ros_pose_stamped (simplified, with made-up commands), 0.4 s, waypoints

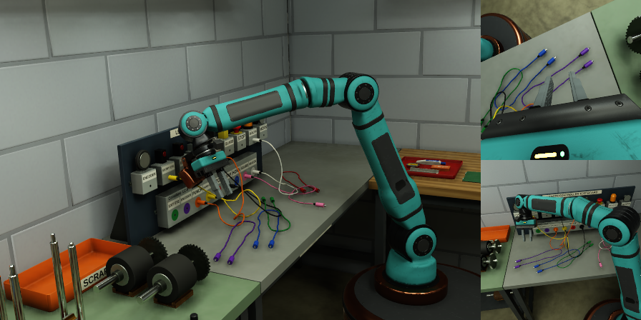R 375 641 173, -48 -4 -88, -5 100 -1, 32. Camera -695 1761 668, 64 -72 -25, -75 -65 -5
pose: {position: {x: 0.3752, y: 0.6408, z: 0.1730}, orientation: {x: 0.025, y: -0.969, z: 0.013, w: 0.247}}
gripper: {position: 0.0316}

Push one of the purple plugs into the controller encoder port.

pose: {position: {x: 0.3492, y: 0.6936, z: 0.1460}, orientation: {x: -0.325, y: -0.910, z: -0.085, w: 0.241}}
